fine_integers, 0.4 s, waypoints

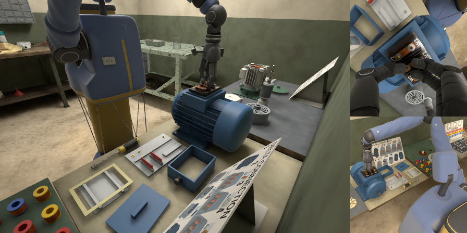R 688 174 268, 0 0 -100, -84 55 0, 9, tips 0 -16 158, 15 15 160, -15 15 160. Camera 1155 -418 534, -65 57 -51, 65 76 2
68798,17446,26776,14885,-27617,50,915,0,-1642,15828,1517,1505,15975,-1517,1541,16050

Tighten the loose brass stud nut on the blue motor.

69504,17275,26865,24839,-19130,2,882,0,-1651,15832,1517,1443,15965,-1517,1570,16060
